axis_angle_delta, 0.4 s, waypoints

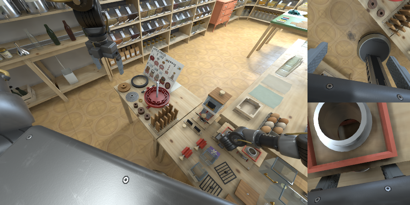R 526 -346 30, 40 -25 -88, -53 -85 0, 63. L 472 361 508, 0 0 -100, 0 -100 0, 110. Base. Camera 121 24 831, 57 20 -80, 33 -94 0

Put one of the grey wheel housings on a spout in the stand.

right position: -2.6 3.1 0.0
left position: 0.0 0.0 0.0
base: 0.0 0.0 0.0
